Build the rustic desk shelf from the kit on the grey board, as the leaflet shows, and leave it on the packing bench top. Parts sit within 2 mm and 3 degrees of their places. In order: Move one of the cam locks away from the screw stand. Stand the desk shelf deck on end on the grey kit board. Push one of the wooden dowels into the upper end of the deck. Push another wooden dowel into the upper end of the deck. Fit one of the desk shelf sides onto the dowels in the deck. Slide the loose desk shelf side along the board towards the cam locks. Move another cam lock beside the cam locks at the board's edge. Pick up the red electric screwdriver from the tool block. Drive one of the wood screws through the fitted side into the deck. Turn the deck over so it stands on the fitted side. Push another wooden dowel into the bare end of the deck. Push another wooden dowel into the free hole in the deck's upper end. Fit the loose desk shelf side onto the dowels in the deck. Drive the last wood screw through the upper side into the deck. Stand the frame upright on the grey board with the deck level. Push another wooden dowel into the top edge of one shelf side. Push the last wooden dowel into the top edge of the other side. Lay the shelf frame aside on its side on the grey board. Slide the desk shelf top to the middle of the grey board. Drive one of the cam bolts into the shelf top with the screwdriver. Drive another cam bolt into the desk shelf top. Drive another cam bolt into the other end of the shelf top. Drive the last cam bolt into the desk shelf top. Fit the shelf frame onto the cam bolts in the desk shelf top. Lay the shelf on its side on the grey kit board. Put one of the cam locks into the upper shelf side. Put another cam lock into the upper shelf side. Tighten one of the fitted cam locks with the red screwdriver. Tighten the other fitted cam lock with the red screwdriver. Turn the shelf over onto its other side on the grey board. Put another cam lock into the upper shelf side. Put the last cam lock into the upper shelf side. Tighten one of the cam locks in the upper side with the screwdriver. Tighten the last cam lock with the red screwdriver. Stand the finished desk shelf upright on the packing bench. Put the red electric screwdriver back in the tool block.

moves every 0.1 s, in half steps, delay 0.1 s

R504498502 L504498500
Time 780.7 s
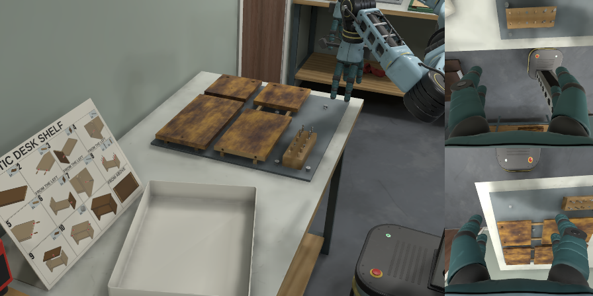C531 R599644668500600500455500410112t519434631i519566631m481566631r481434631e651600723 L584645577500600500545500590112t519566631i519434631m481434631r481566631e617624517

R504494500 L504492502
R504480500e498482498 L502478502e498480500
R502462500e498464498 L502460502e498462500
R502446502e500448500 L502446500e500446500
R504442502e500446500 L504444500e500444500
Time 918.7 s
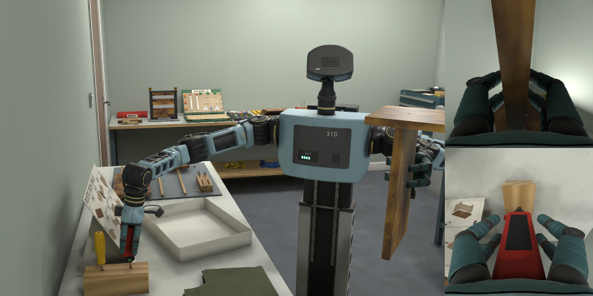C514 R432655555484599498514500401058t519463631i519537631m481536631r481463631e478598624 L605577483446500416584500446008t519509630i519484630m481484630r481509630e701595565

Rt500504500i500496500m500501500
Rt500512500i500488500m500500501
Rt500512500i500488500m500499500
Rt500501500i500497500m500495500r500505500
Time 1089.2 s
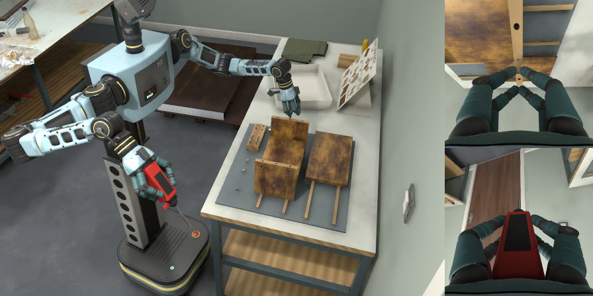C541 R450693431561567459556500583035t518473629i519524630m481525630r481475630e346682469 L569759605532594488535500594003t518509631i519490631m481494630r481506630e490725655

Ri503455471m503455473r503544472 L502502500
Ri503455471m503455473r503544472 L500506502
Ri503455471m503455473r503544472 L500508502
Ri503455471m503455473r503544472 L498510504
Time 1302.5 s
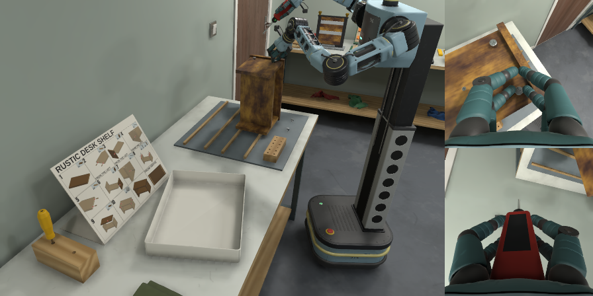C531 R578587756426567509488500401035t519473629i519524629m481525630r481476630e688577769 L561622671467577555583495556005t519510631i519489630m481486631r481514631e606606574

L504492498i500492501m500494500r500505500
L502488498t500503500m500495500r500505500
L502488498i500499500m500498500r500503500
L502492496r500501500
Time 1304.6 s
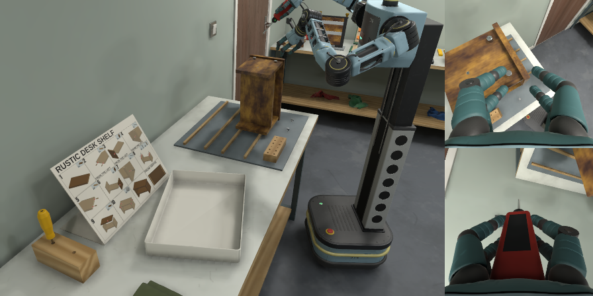C531 R578587756426567509488500401035t519473629i519524629m481525630r481476630e688577769 L575614664462575554584504554039t519527631i519473631m481473631r481527631e609606564

L522570460485528570500
L514572462483528572500
L512572462483528572500
L510572464483528574500
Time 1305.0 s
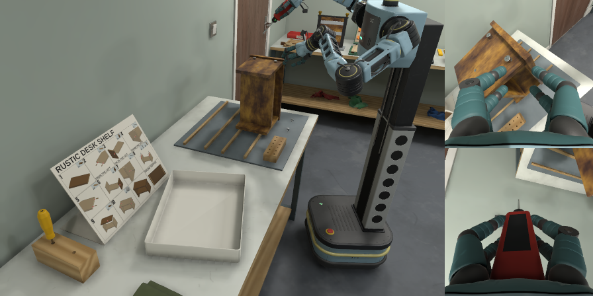C531 R578587756426567509488500401035t519473629i519524629m481525630r481476630e688577769 L578625657442560555582543538039t519528631i519473631m481473631r481527631e618611551

L510572462485528574500
L510572462485528576500e572522443
L508574462483528574500
L508572462483528576500
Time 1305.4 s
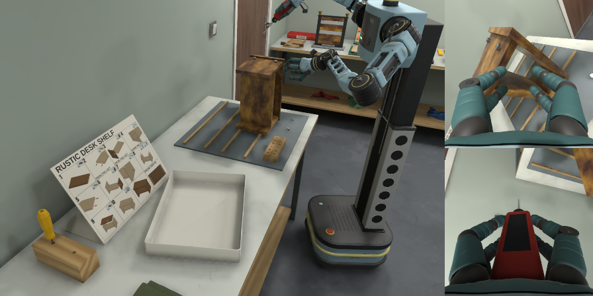C531 R578587756426567509488500401035t519473629i519524629m481525630r481476630e688577769 L579637652430537561560577521039t519528631i519473631m481473631r481527631e630615541

L508572464479528574500
L508568468471524572500
L508560472461518568500
L502546478451510562500
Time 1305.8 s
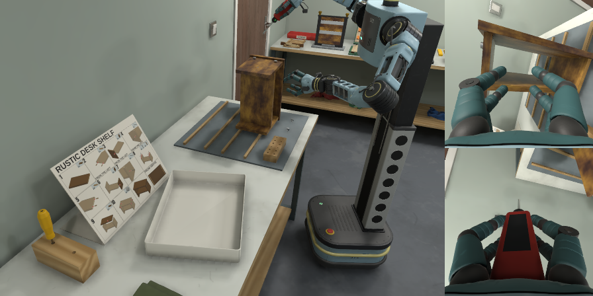C531 R578587756426567509488500401035t519473629i519524629m481525630r481476630e688577769 L579649646429516569524597502039t519528631i519473631m481473631r481527631e641620538

L500536484444502558500e494504508
L496528488440496554500
L496526490438492553500
L496524488436490551500
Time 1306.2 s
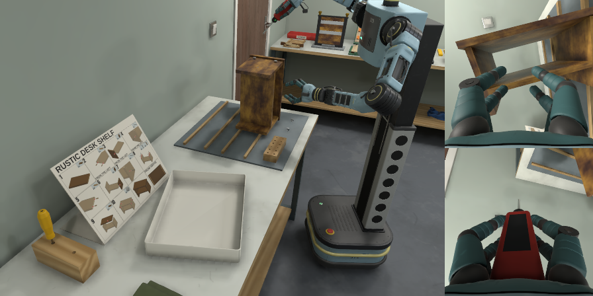C531 R578587756426567509488500401035t519473629i519524629m481525630r481476630e688577769 L579655644425513565490595470039t519528631i519473631m481473631r481527631e640621539

L498524490436490551500
L498524488436490551500
L498526490436490551500
L498526490438490551500e490518526
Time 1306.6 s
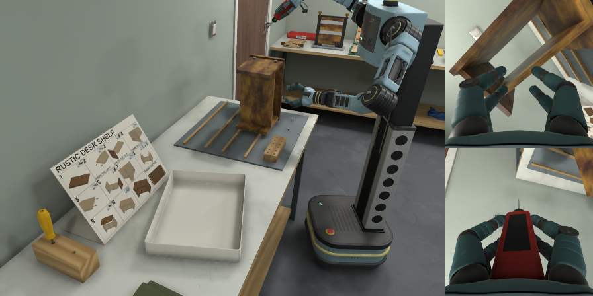C531 R578587756426567509488500401035t519473629i519524629m481525630r481476630e688577769 L578660642418511556467570437039t519528631i519473631m481473631r481527631e639624543

L498528490438490549500e490518528
L496526488438490551500e490516528
L494526492438490549500
L480526500450492540500
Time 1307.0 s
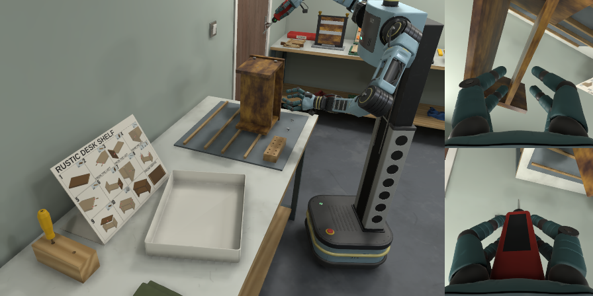C531 R578587756426567509488500401035t519473629i519524629m481525630r481476630e688577769 L577664640412505548456531416039t519528631i519473631m481473631r481527631e637627548

L464526510464494528500
L456522516
L460516516492498506500
L476508510
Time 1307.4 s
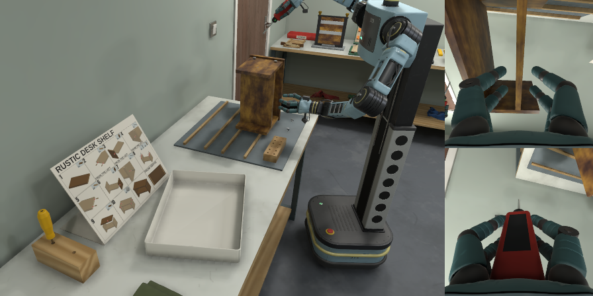C531 R578587756426567509488500401035t519473629i519524629m481525630r481476630e688577769 L571669642411500545455506411039t519528631i519473631m481473631r481527631e635629554

hold
hold
hold
hold
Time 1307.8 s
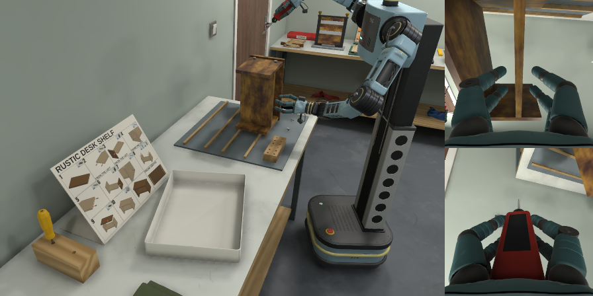C531 R578587756426567509488500401035t519473629i519524629m481525630r481476630e688577769 L568669643410500544456506411039t519528631i519473631m481473631r481527631e634630555

L486498506
L466498514
L444498526
L432498533
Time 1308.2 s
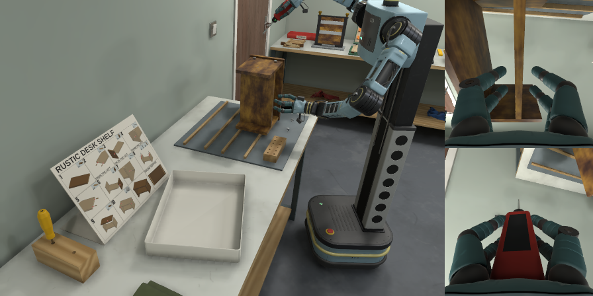C531 R578587756426567509488500401035t519473629i519524629m481525630r481476630e688577769 L565669645410500544456506411039t519528631i519473631m481473631r481527631e632630558

L424498537
L424498537
L436498531498500498500e466492552
L452498522
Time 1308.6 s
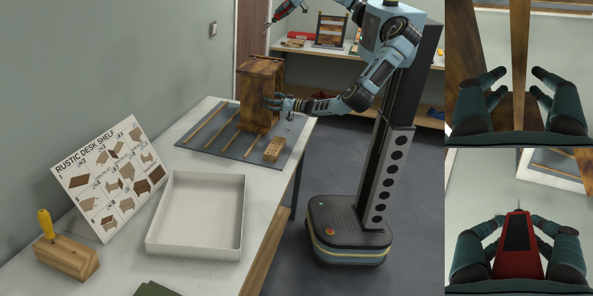C531 R578587756426567509488500401035t519473629i519524629m481525630r481476630e688577769 L552669652410499545455506411039t519528631i519473631m481473631r481527631e627630568

L472498512
hold
L498498498
hold
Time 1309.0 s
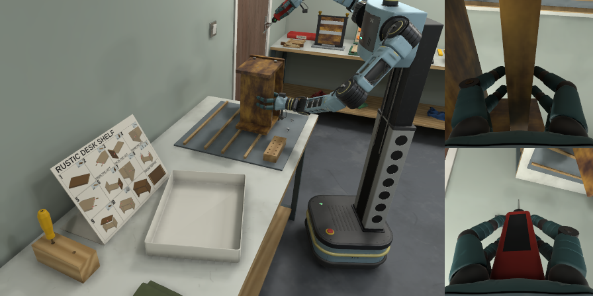C531 R578587756426567509488500401035t519473629i519524629m481525630r481476630e688577769 L547669654410501545456505411039t519528631i519473631m481473631r481527631e625629571

hold
Lt500494500i500505500m500505500r500495500
hold
Lt500494500i500505500m500506500r500495500
Lt500494500i500505500m500506500r500495500
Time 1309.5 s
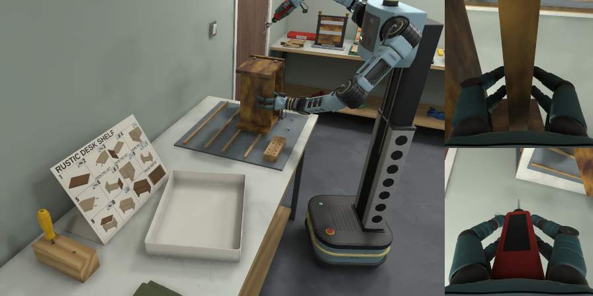C531 R578587756426567509488500401035t519473629i519524629m481525630r481476630e688577769 L547669654410501545456505411030t519522631i519477631m481477631r481523631e625629571

Lt500494500i500505500m500506500r500495500
Lt500494500i500505500m500506500r500495500
Lt500494500i500505500m500506500r500495500
Lt500494500i500505500m500506500r500495500
